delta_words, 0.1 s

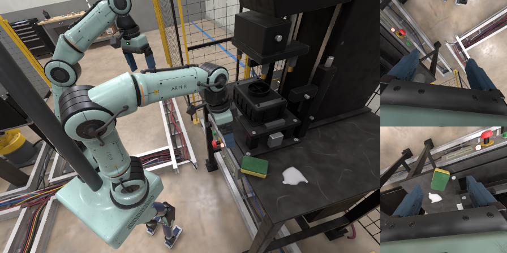R 66 446 413, 18 98 0, -9 2 100, 88. L -229 286 656, 0 100 0, -86 0 51, 94. Camera 628, -9 69 72, 99 14 0

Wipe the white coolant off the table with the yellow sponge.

R right 48 down 47 near 12 tipaway 2 cw 12 tipright 3 L right 0
